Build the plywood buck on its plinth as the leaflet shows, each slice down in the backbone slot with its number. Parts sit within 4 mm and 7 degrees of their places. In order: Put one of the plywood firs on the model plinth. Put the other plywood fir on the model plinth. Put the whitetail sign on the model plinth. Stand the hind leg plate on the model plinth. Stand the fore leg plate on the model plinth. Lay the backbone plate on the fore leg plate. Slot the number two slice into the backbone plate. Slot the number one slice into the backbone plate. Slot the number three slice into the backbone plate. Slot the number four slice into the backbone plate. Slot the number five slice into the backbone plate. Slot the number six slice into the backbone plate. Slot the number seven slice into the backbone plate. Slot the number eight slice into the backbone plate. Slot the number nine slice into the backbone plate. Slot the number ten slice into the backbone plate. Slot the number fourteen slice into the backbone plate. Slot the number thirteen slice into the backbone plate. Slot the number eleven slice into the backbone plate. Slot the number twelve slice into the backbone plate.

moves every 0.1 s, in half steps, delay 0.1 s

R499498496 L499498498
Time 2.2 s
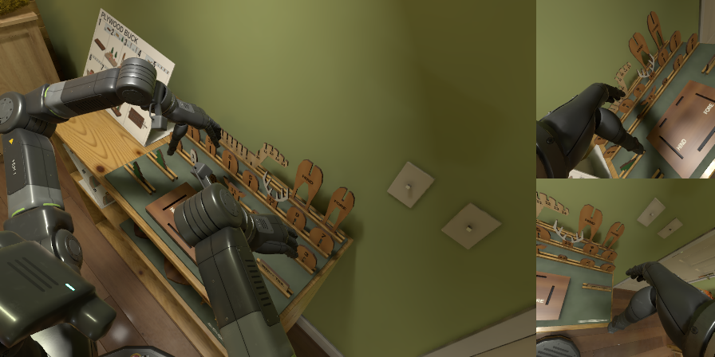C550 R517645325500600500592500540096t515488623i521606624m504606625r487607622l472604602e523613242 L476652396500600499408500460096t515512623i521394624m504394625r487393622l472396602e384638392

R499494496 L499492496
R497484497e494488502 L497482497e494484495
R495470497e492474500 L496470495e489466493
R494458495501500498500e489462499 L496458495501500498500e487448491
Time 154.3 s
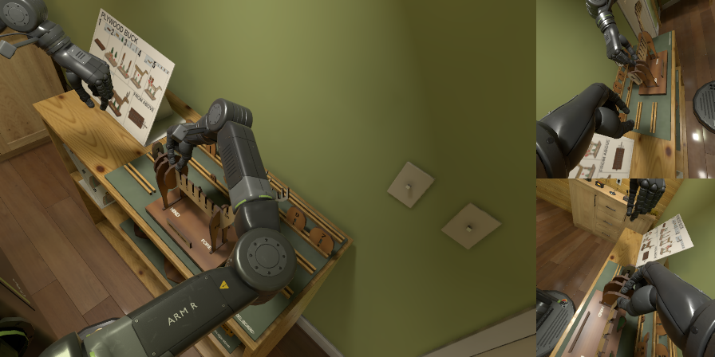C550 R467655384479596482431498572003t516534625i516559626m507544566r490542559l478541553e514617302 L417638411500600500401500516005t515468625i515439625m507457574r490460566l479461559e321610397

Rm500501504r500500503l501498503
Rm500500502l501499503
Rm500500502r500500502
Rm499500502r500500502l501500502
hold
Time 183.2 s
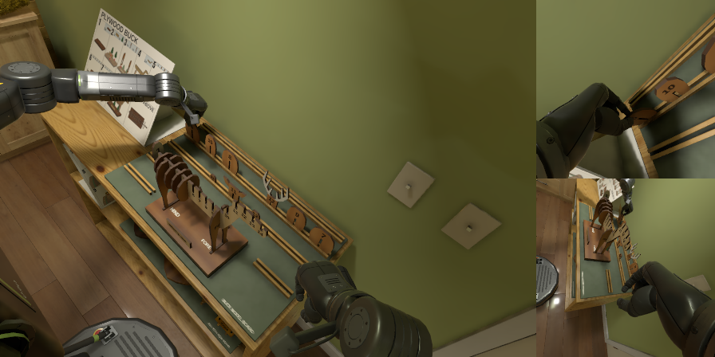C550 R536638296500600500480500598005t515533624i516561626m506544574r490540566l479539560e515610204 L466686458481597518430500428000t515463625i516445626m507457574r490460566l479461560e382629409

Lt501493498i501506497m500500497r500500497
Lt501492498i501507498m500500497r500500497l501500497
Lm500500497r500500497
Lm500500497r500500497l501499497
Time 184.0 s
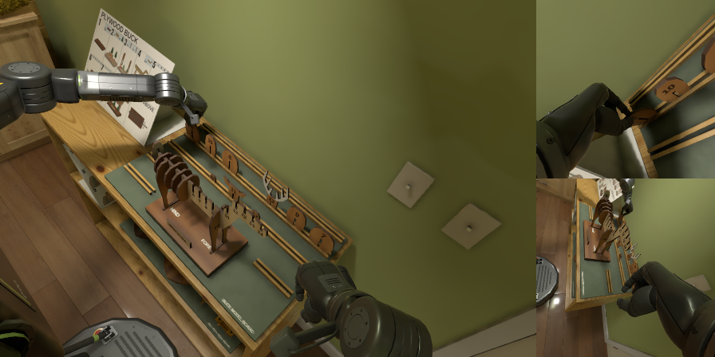C550 R536638296500600500480500598005t515533624i516561626m506544574r490540566l479539560e515610204 L466687458481597518430500428000t515462624i516445626m507456568r490460560l479460554e382629409

L497448497500508500500
L498432488499518498500i501507497m500499498r499499499l500499499
L500426473499528498500
L501422456499534498500e465468509
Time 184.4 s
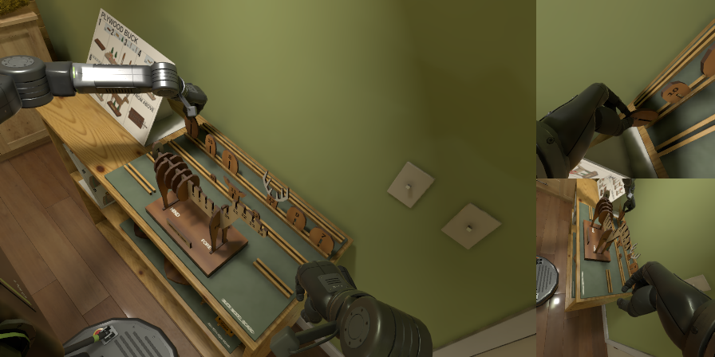C550 R536638296500600500480500598005t515533624i516561626m506544574r490540566l479539560e515610204 L466677457483597519426500432000t515462624i516446626m507456566r490459558l479459553e380625410

L504424444499536498500e469468507
L505428436499536498500e470470505
L506434431499536498500
L507440427499536498500
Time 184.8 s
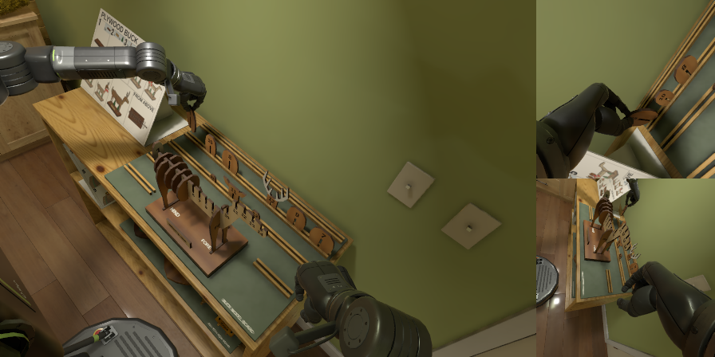C550 R535638296500600500480500598005t515533624i516561626m506544574r490540566l479539560e515610204 L467661446490597523411501454000t515462624i516446625m507455565r490458558l478458552e373619411

L506442425499538496500
L508444422499538496500
L507444420499538498500
L509448420499536498500
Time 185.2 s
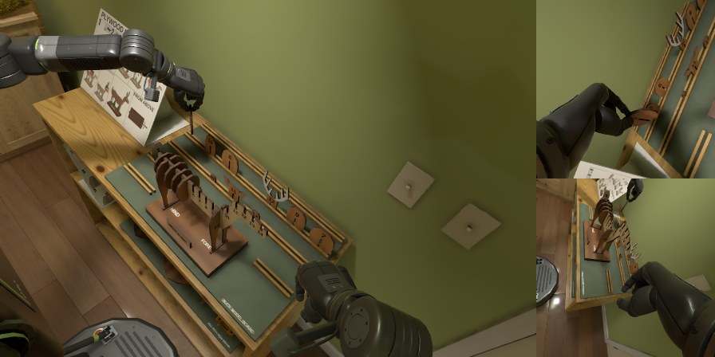C550 R536638296500600500480500598005t515533624i516561626m506544574r490540566l479539560e515610204 L470649430498597525402504479000t515462624i516446625m507455565r490458558l478458552e369615412

L509452420499536498500
L508454418499536498500
Re500502500 L508456416499538498500e510482499
L508458416499538498500e515482500
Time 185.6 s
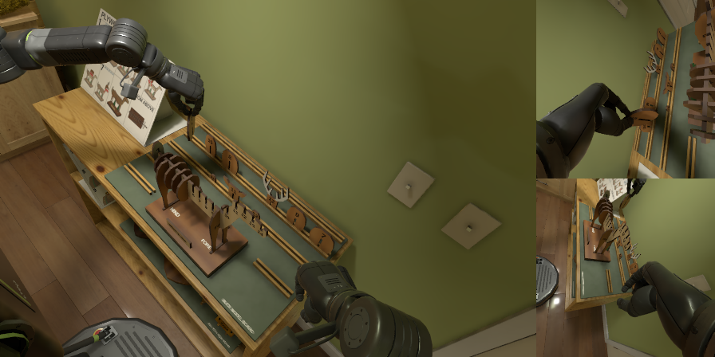C550 R535638296500600500480500598005t515533624i516561626m506544574r490540566l479539560e515610204 L472639413506597525400505506000t515462624i516446625m507455565r490458558l478458552e370612412

L507462414499538498500e519484501
Re500500500 L509466412499536496500
L509472412499536498500
L511474411499536498500
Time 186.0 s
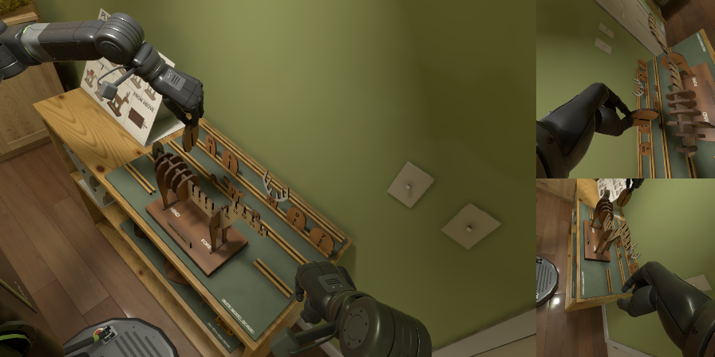C550 R535638296500600500480500598005t515533624i516561626m506544574r490540566l479539560e515611205 L475632395514596522406506533000t515462624i516446625m507455565r490458558l478458552e373609412

L508490416498534499500
L506498425499532498500
L505510442499526498500
L503522461499520498500
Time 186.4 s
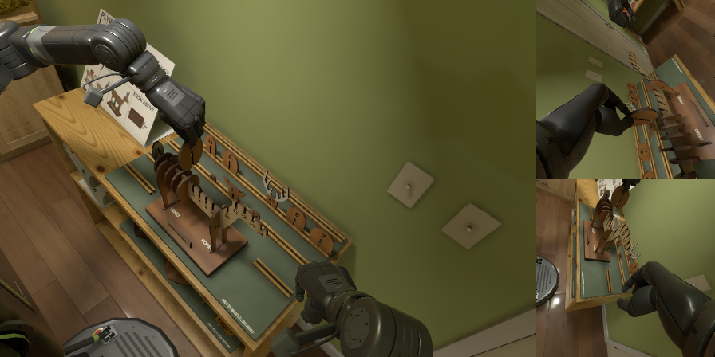C550 R536638296500600500480500598005t515533624i516561626m506544574r490540566l479539560e515610205 L477629377520596518417507556000t515462624i516446625m507455565r490458558l478458552e380608411

L499526477499516498500
L497522490499510498500
L497512497498506499500
L498504501498502501500
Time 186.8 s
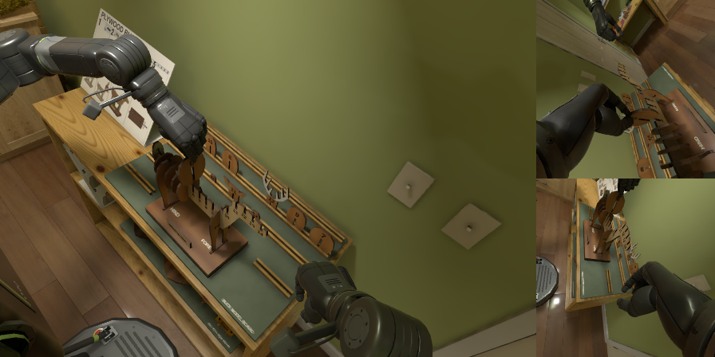C550 R536638296500600500480500598005t515533624i516561626m506544574r490540566l479539560e515610205 L478633371524596515425508565000t515462624i516446625m507455565r490458558l478458552e382612411

hold
hold
L496498501
L498500501502500501500
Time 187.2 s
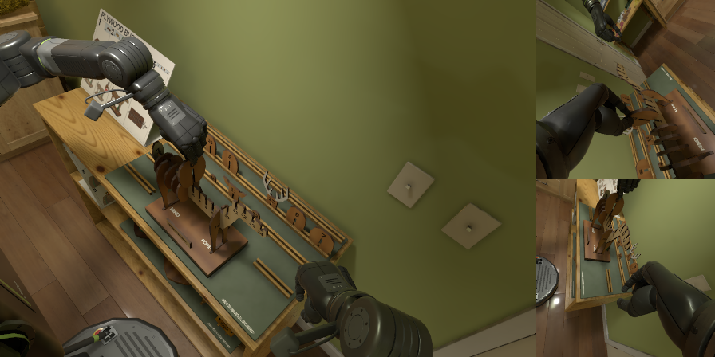C550 R536638296500600500480500598005t515533624i516561626m506544574r490540566l479539560e515610205 L478634370524596514425508566000t515462624i516446625m507455565r490458558l478458552e382613411

L502504499504500507500
L506506498503502510500
L504510499
L498514501
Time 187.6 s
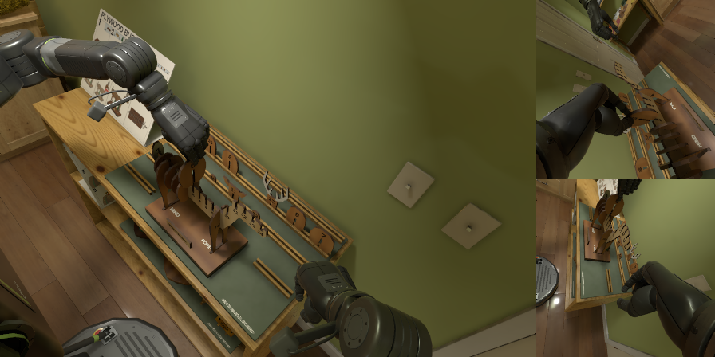C550 R535638296500600500480500598005t515533624i516561626m506544574r490540566l479539560e515610205 L479635370520597516426504567000t515462624i516446625m507455565r490458558l478458552e385612410

L496520501
L496522501
L496524501
L496526501
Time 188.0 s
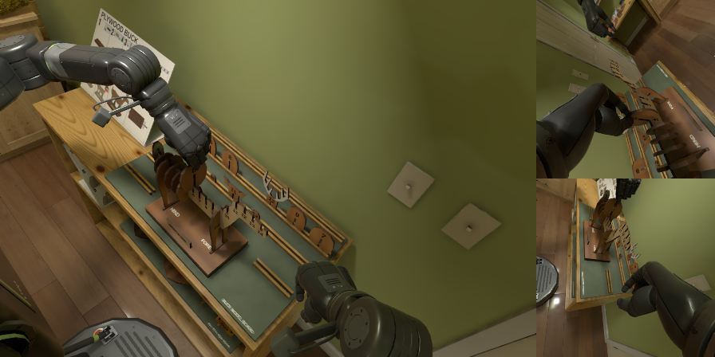C550 R535638296500600500480500598005t515533624i516561626m506544574r490540566l479539560e515610205 L479639370519597516426504567000t515462624i516446625m507455565r490458558l478458552e385614410

L498524501
L498518499
hold
hold
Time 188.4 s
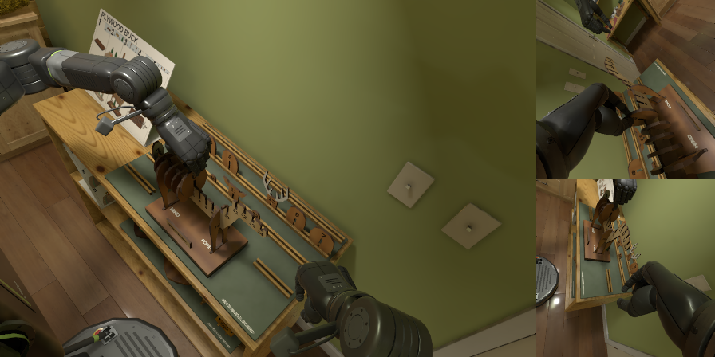C550 R536638296500600500480500598005t515533624i516561626m506544574r490540566l479539560e515610205 L480645370519597516426504567000t515462624i516446625m507455565r490458558l478458552e384617410

hold
L498504501
L498510501502500499500
L498516499
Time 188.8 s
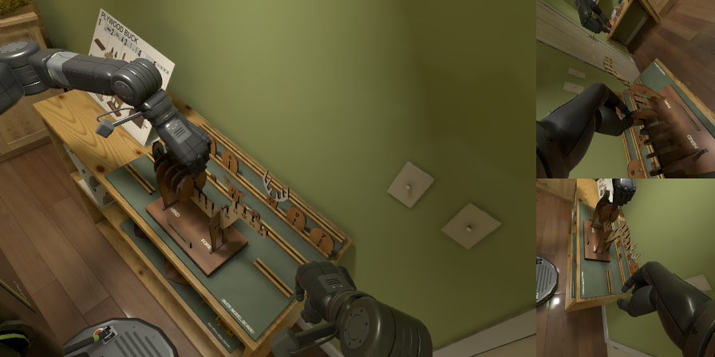C550 R536638296500600500480500598005t515533624i516561626m506544574r490540566l479539560e515610205 L480646370519597516426503567000t515462624i516446625m507455565r490458558l478458552e384617410

L498516499
L496520501
L496522501
L496520499
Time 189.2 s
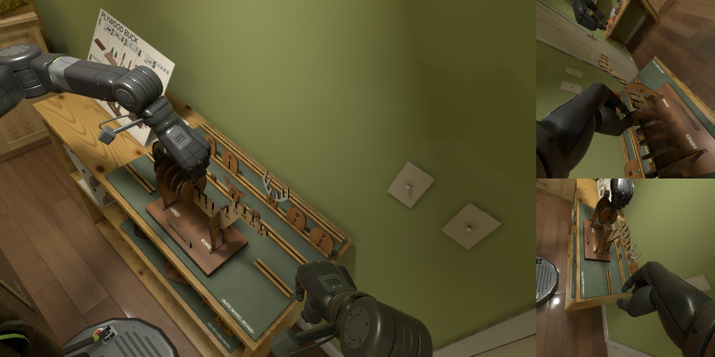C550 R536638296500600500480500598005t515533624i516561626m506544574r490540566l479539560e515610205 L480650370519597517426503567000t515462624i516446625m507455565r490458558l478458552e384619410

L498518501
L498516501
L498512501t501495498i501505498
Lt500498500i500502500
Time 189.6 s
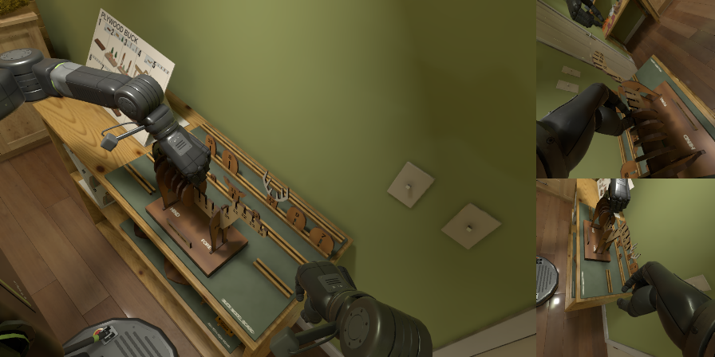C550 R536638296500600500480500598005t515533624i516561626m506544574r490540566l479539560e515610205 L480654370519597517426503567000t515462624i516446625m507455565r490458558l478458552e383621410

L496502501t500501500i500499500
Lt500502500
Lt500503500i500498500
Li500498500
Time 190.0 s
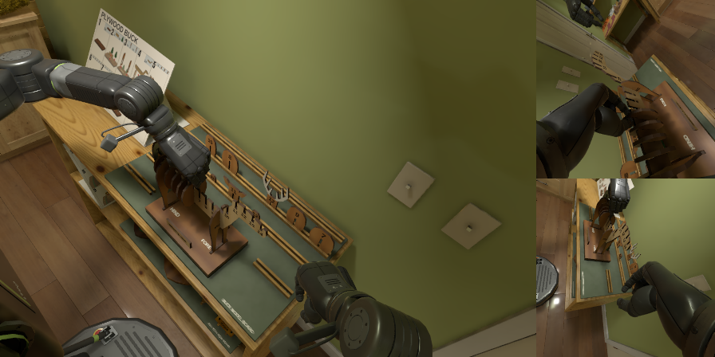C550 R535638296500600500480500598005t515533624i516561626m506544574r490540566l479539560e515610205 L480654370519597517426503567000t515463624i516444625m507455564r490458558l478458552e383622410

Lt500504500i499497500
Li499496500
Lt501504501
Lt501504501
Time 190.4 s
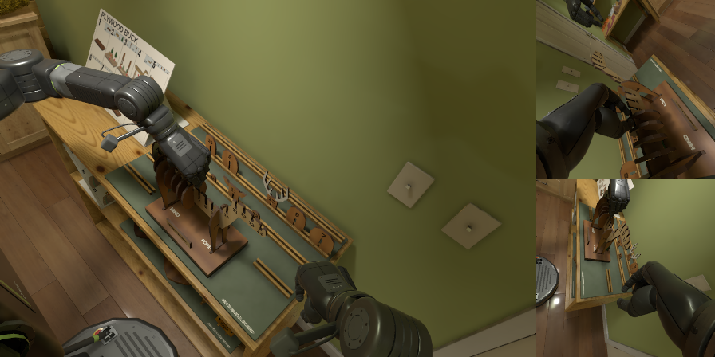C550 R535638296500600500480500598005t515533624i516561626m506544574r490540566l479539560e515610205 L480654370519597517426503567002t514465623i516442625m507455564r490458558l478458552e383622410

Li499498500
Li500499500
Li500501500
Lt502502501
hold
R499498504500502500500 L496498501t502503501i500499500
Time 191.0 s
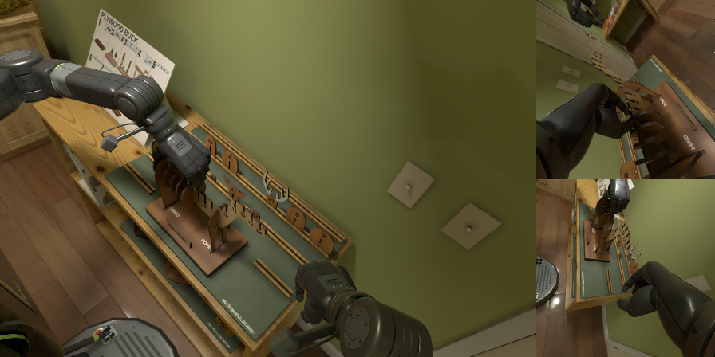C550 R535638296500600500480500598005t515533624i516561626m506544574r490540566l479539560e515610205 L480654370519597517426503567004t514467624i516441625m507455564r490458558l478458552e383622410

R506502519500508500500 L491484505498498501500i500499500
R516506539500514500500 L483468512498494501500t502503500
R526516557500522500500 L462462526496490501500t500499500i500499500m500501503r500500502l500501502e462476507
R532526570500528500500 L441466539493484504500t499498500m500502504r500501504l500502503e438476510
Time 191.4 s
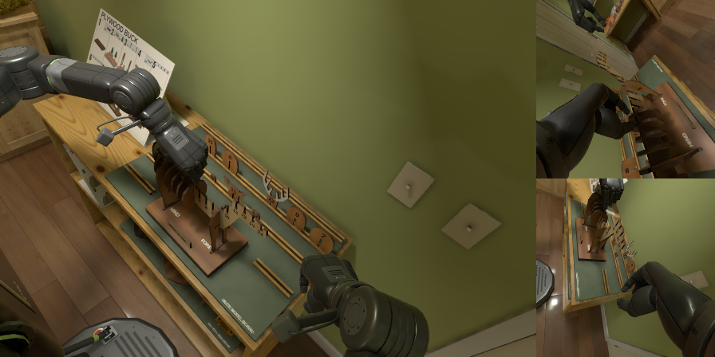C550 R538639301500600500488500599005t515533624i516561626m506544574r490540566l479539560e517610207 L477650372518597517424503565007t516470625i516440625m507455564r490458558l478458552e382620410

R535534581500532500500e531504555 L425466548491480505500m500502505l500501502
R537540587500534500500e532502563 L417468550492480507500m500502504r500500504l501502503
R539540588501536498500e531498566 L414464555491480505500m500500502r500499503l501501503
R541548586501536498500 L414472555492478507500m500500502r500500502l501501503
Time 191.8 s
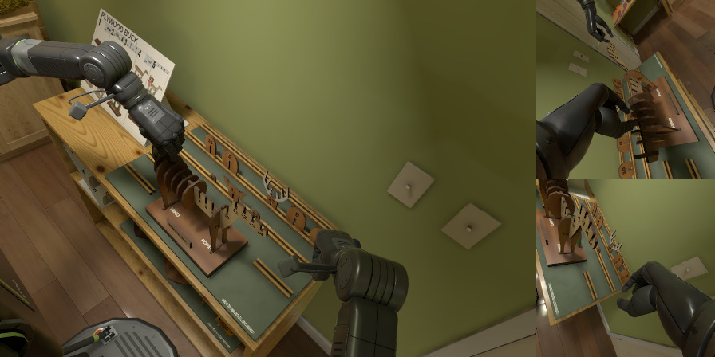C550 R546647319499600499511501599005t515533624i516561626m506544574r490540566l479539560e524611220 L462643382513598513415504553004t515468625i516439625m507458570r490459563l478461556e366615412

R541546586501536498500 L412472554492478507500m500500502r500500502
R541546586501536498500 L414472553492478507500l500500502
R540550584499536498500 L412478556492478507500m499499502
R540552582500536500500 L412478556492478507500r500501501
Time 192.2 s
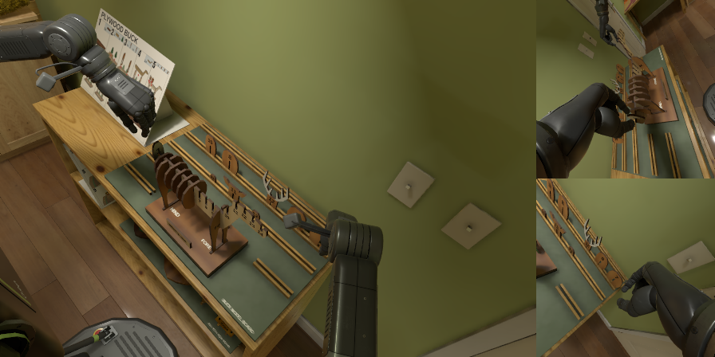C550 R555657337499600499536501593005t515533624i516561626m506544574r490540566l479539560e529613236 L443638394507599508408503538004t515468625i516439625m507458572r490459565l479461559e347614409

R538556583502536499500 L412482556492478507500
R536556577501536498500 L416486553491480505500m500499501
R532554565501532498500 L424494546493482504500
R526550553501526498500 L436500538495484504500
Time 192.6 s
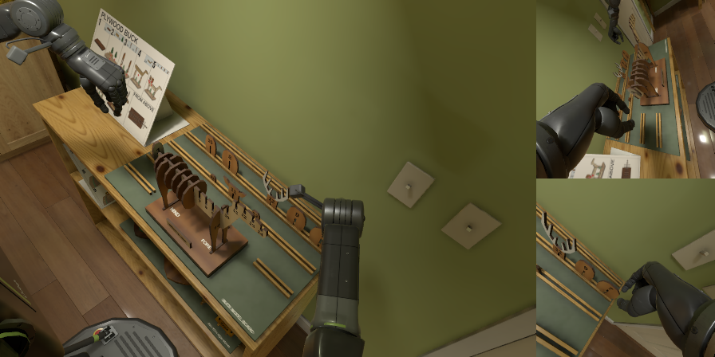C550 R564669354499600499559501581005t515533624i516561626m506544574r490540566l479539560e531618256 L425635406503600503403502523005t515468625i516439625m506457574r490460566l478461560e330612402

R518542532501520498500e493514552 L456512526495488506500
R512536517499516498500e493508533 L472518517497492505500
R506520506 L487512506499496502500
hold
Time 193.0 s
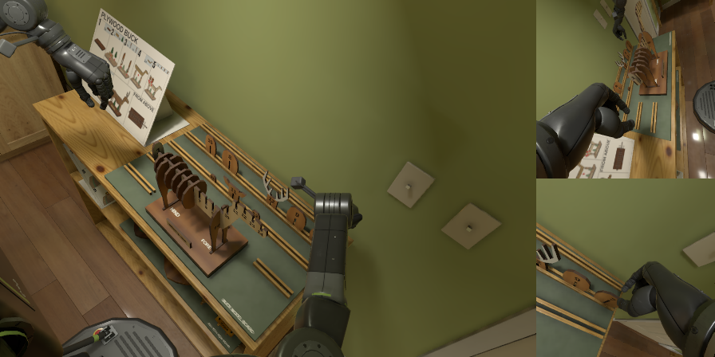C550 R567678361500600499569501572005t515533624i516561626m506544574r490540566l479539560e529621267 L416638411500600500401500516005t515468625i516439625m506457574r490460566l478461560e322611397

R501496498502502499500
hold
hold
hold
hold
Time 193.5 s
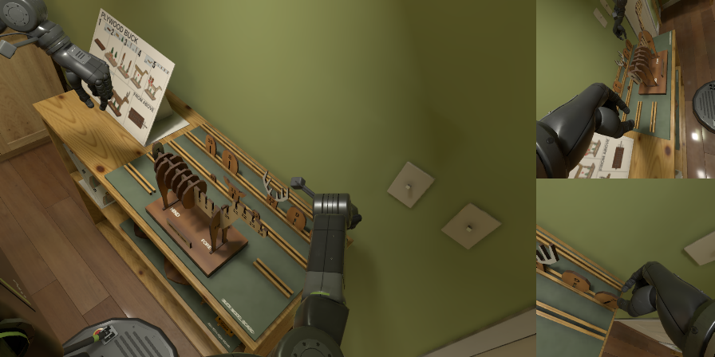C550 R567678361500600500570500572005t515533624i516561626m506544574r490540566l479539560e529621268 L416638411500600500401500515005t515468625i516439625m506457574r490460566l478461560e321612397

L501498496
R501498496 L502498493
hold
hold
hold
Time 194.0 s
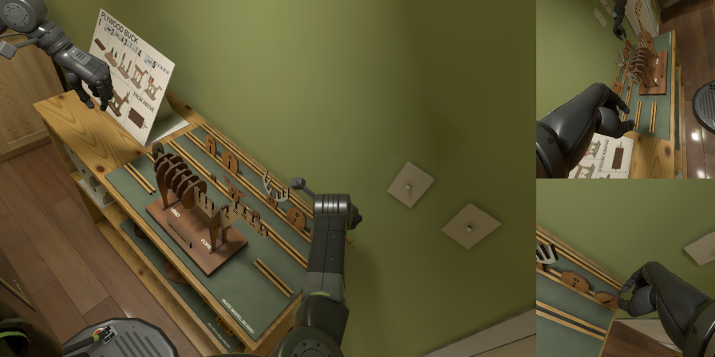C550 R567678361500600500570500572005t515533624i516561626m506544574r490540566l479539560e529621268 L417638411500600500401500515005t515468625i516439625m506457574r490460566l478461560e322612397

R499514498500498500500
R499528498
R499532496
R499522496
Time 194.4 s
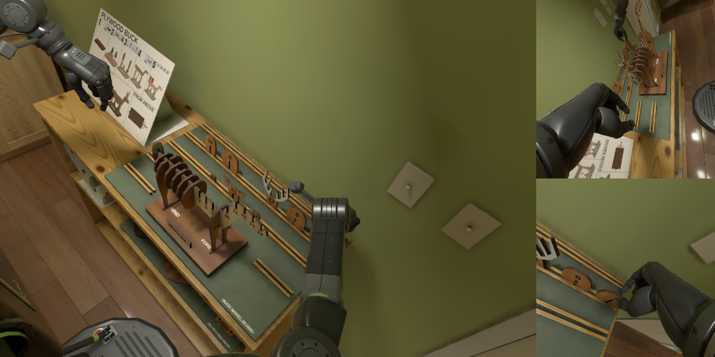C550 R567683361500600500569500572005t515533624i516561626m506544574r490540566l479539560e529623268 L417638411500600500401500516005t515468625i516439625m506457574r490460566l478461560e322612397

R499512496
hold
R499498498500500500500
Rt500503500i500496500
Rt500505500i500494500
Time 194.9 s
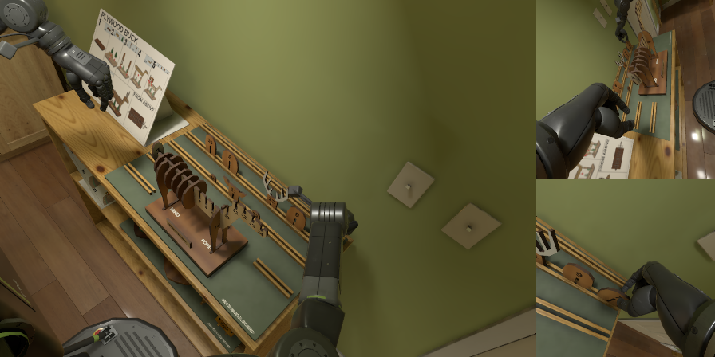C550 R567685361500600500569500572005t515533624i516561626m506544574r490540566l479539560e528625268 L417638411500600500401500516005t515468625i516439625m506457574r490460566l478461560e322612397

Rt500505500i500494500
Rt500505500i501494500
Rt500505500i501494500
Rt500504499i501494498
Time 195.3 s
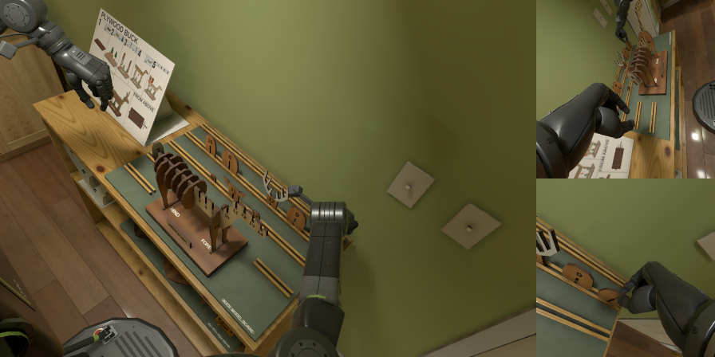C550 R567685361500600500569500572000t515537625i516556627m506544574r490540566l479539560e528624268 L417638411500600500401500516005t515468625i516439625m506457574r490460566l478461560e322612397

Rt501507497i501491496m500500497r500500497l501501498
Rt501509496i501494497l501500497
Rt501509497i501496498m500500497r500500497l501500497
Ri501497498m500500497r500500497l500500497
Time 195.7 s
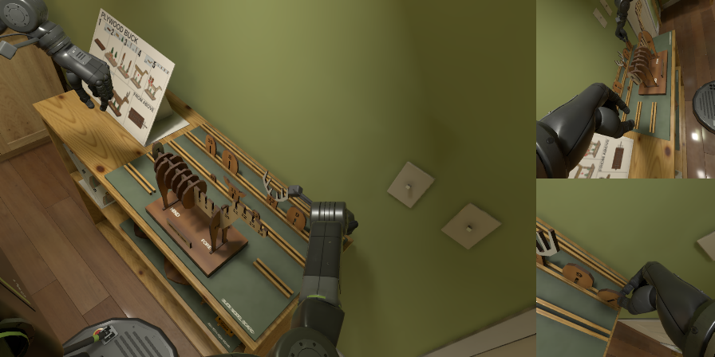C550 R567685361500600500569500572000t515535625i517552626m506544571r490540564l479539557e528624268 L417638411500600500401500515005t515468625i516439625m506457574r490460566l478461560e322612397

hold
Ri500497498m500500497r500500497l500501498
hold
R499494498i500497498m500500497r500501498l501501498
R499478498
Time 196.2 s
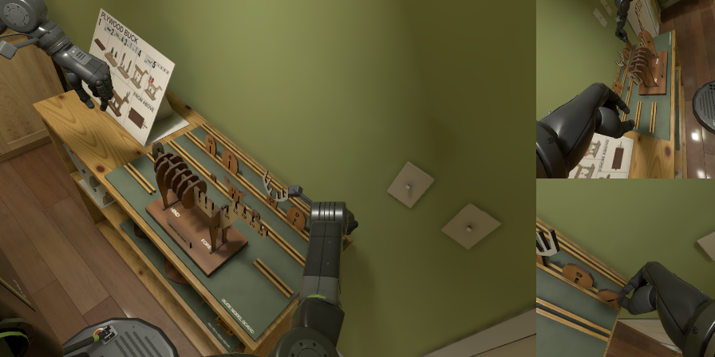C550 R567685361500600500569500572000t515535625i517552626m506544568r490540560l479540554e528624268 L417638411500600500401500516005t515468625i516439625m506457574r490460566l478461560e322612397

R499458498500498500500
R493440498500488500500t501510497m500501498r500501499l500501499
R483430499502476499500
R468424499502468499500e506468479
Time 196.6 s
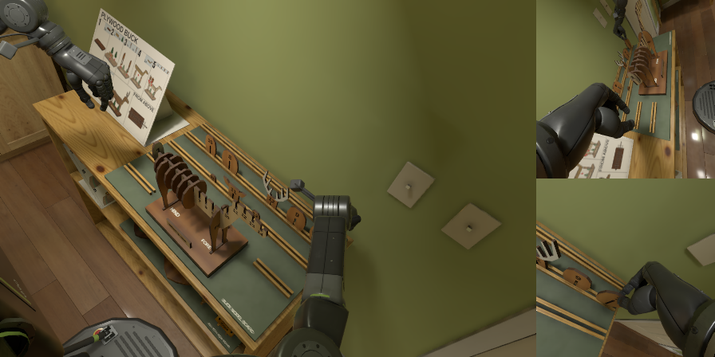C550 R567678361500600500567500575000t515535625i517552626m506544565r490541559l479541553e529622267 L417638411500600500401500516005t515468625i516439625m506457574r490460566l478461560e322612397

R454424499500464500500e505468484
R442426503501464502500e504472484
R436434503502464501500e504478484
R434438503502464501500 Le501500502
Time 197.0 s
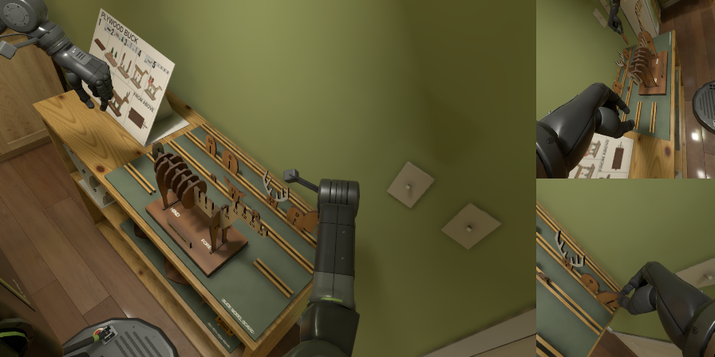C550 R557662362500600500546500589000t515536625i517552626m506545564r490542558l479541552e530615263 L417638410500600500401500516005t515468625i516439625m506457574r490460566l478461560e322612397

R432440502501464502500
R428440503502462501500
R425448502502462501500
R423448502502462501500
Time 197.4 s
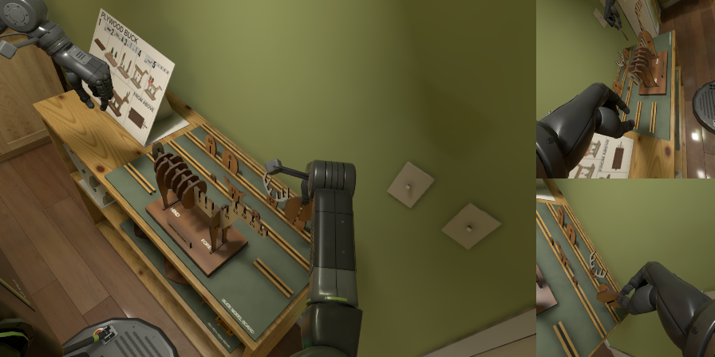C550 R543650363499600502521498598000t515536625i517552626m506545564r490542558l479541552e531611261 L417638411500600500401500516005t515468625i516439625m506457574r490460566l478461560e322612397

R421450503501464502500
R422452505500464500500t502510497i500498498r500501499
R420454505502462499500
R420458504502464501500
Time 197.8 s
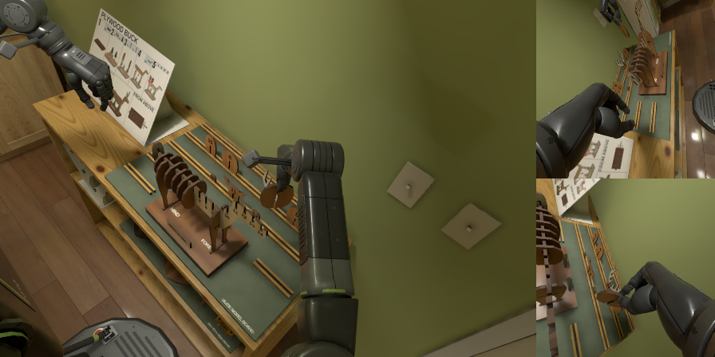C550 R526639364499600502493497600000t515536625i517552626m506545564r490542558l479541552e530608263 L417638411500600500401500516005t515468625i516439625m506457574r490460566l478461560e322612397

R417462502501464502500
R415464503501462502500
R415466503502462501500
R416472505502464501500e492486534
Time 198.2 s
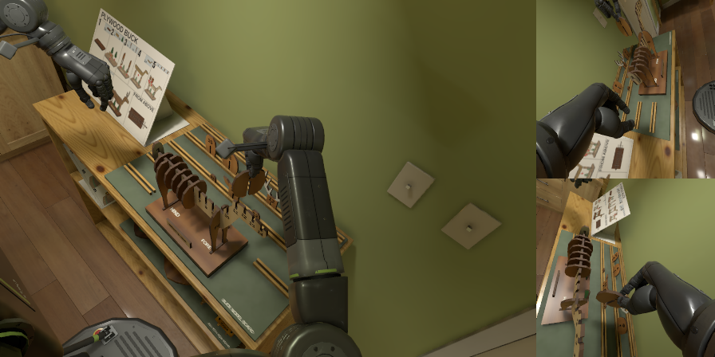C550 R509631365498600503466496594000t515536625i517552626m506545564r490542557l479541552e529607268 L417638411500600500401500516005t515468625i516439625m506457574r490460566l478461560e322612397

R416480505502466501500
R421492503501468502500
R433504499500472500500
R452518500502476499500
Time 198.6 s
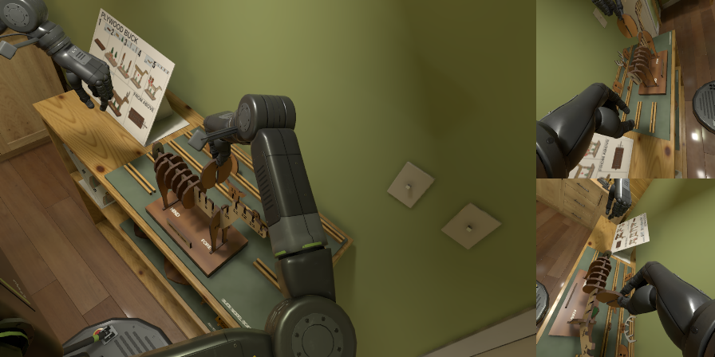C550 R491627367496600503444495582000t515536625i517552626m506545564r490542557l479541552e527605276 L416638411500600500401500515005t515468625i516439625m506457574r490460566l478461560e322612397

R470526499502480501500
R487524498501488502500
R495516497501492502500
R499508496
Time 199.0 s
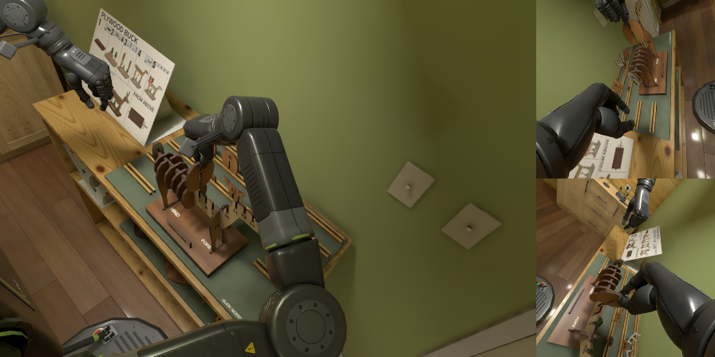C550 R483632367496600504432494573000t515536625i517552626m506545564r490542557l479541552e526609279 L417638411500600500401500515005t515468625i516439625m506457574r490460566l478461560e322612397

Rt503510497i500498498
R499498496
hold
R499498498499500498500
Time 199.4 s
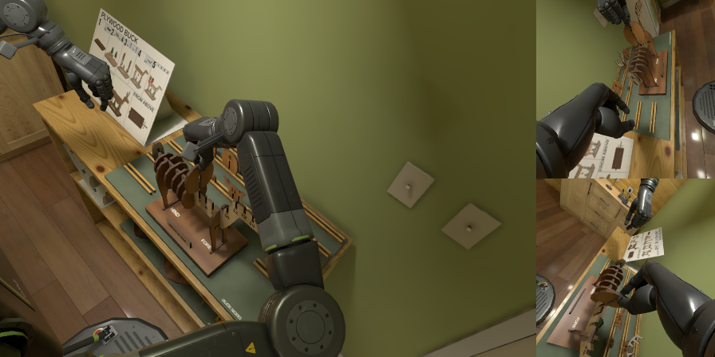C550 R483633367495600504431494572000t516536625i516552626m506545564r490542557l479541552e526610279 L417638411500600500401500516005t515468625i516439625m506457574r490460566l478461560e322612397

R501498498496502495500
R501498498494504494500
R499504498494504495500
R499510498
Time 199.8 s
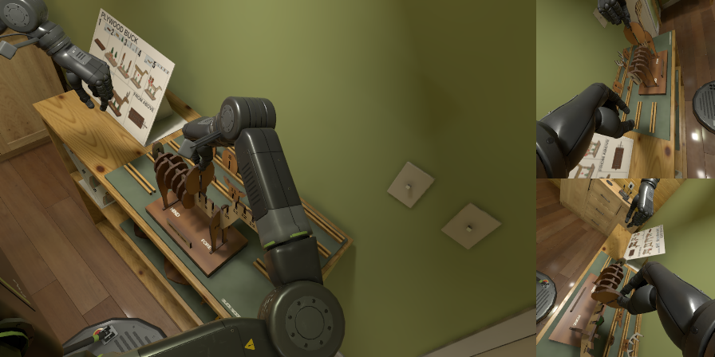C550 R483634367498600501432498573000t516536625i516552626m506545564r490542557l479541552e526608281 L417638411500600500401500515005t515468625i516439625m506457574r490460566l478461560e322612397

R501518496
R501522496
R501524496
R501524498
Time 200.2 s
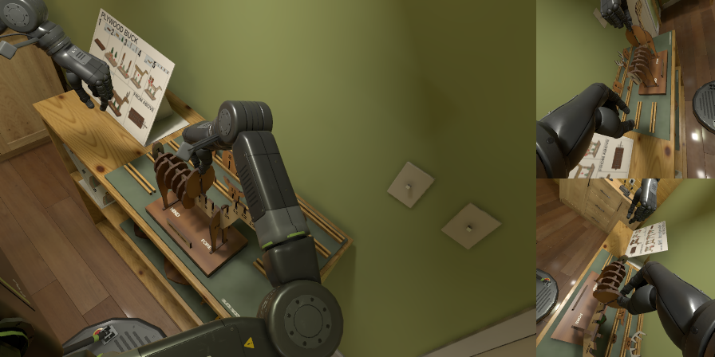C550 R483637367499600500433499574000t516536625i516552626m506545564r490542557l479541552e526610281 L417638411500600500401500515005t515468625i516439625m506457574r490460566l478461560e322612397

R501524498
R499522496
R499514496
hold
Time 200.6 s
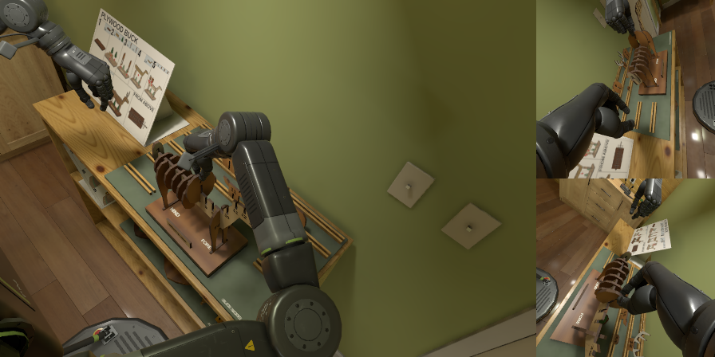C550 R483643367499600500433499574000t516536625i516552626m506545564r490542557l479541552e526613280 L417638411500600500401500516005t515468625i516439625m506457574r490460566l478461560e322612397

hold
hold
R501502498501494502500
R503510497499490504500e499508502
